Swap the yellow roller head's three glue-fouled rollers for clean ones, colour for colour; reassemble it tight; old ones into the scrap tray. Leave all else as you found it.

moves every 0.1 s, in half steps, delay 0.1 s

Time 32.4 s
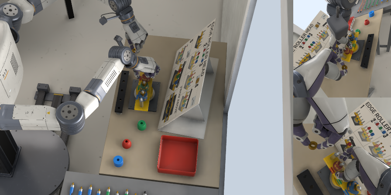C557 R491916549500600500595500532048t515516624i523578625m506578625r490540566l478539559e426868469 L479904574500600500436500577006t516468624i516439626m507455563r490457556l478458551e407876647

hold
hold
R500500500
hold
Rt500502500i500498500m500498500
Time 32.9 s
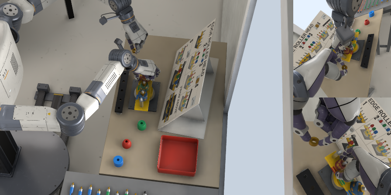C557 R491920549500600500595500532048t515516624i523578625m506578625r490540566l478539559e425870468 L479904574500600500436500577006t516468624i516439626m507455563r490457556l478458551e407876647

Rt500505500i500495500m500495500
hold
Rt500504500i500495500m500495500
Rt500504500i500495500m500495500
Ri500495500m500495500
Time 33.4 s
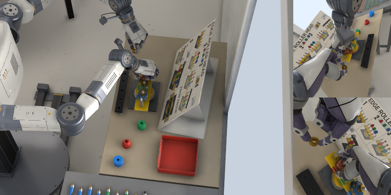C557 R491920549500600500595500532038t515520624i523572625m506573625r490540566l478539559e425870469 L479904574500600500436500577006t516468624i516439626m507455563r490457556l478458551e407876647

Rt500504500i500495500m500495500
Rt500502500i500499500m500499500
Rt500507499i500497499m500498499r500500499l501500499
Rt501511498i499495499m500496498r500500497l501500497
Rt501511498m500495498
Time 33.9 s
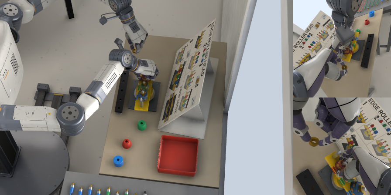C557 R491920549500600500595500532033t515522625i524569626m506570626r490540565l479539559e425870469 L479904574500600500436500577006t516468624i516439626m507455563r490457556l478458551e407876647

R500490500t501512497i499493498m500493498r500500497l501500497
R500474500r500500497
R500452500l500500498
R498438499r500500497l500500498
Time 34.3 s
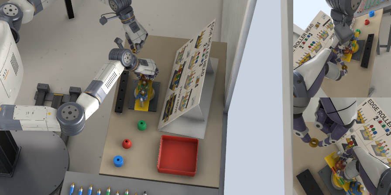C557 R491918549500600500595500532031t515523624i524569625m506569625r490540562l479540556e425869469 L479904574500600500436500577006t516468624i516439626m507455563r490457556l478458551e407876647

R499428496
R501424490500502500500r500501497l500501498
R502432463500506500500e498448472
R505448433500510500500e495454446
